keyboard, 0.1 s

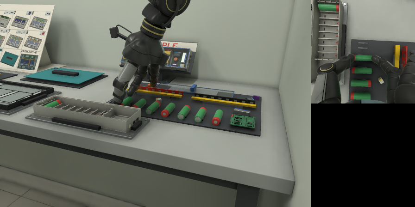R -78 226 699, -38 91 14, 36 0 93, 48, tips 0 -37 176, 30 125 157, 0 35 178, -30 125 157. Base. Camera 269, 1 34 94, 100 -2 0

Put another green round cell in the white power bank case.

> f1 x9 thumb 0 1 0 middle 0 -2 0
